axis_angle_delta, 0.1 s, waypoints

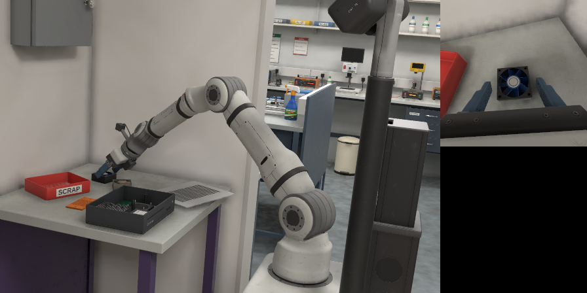R 791 -306 35, 70 -14 -70, -19 -98 1, 78. Camera -110 1328 544, 29 -93 -21, -95 -31 8

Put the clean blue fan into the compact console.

position: 0.8 -0.1 -0.8; rotation: 0.42 -0.89 -0.15 0.3
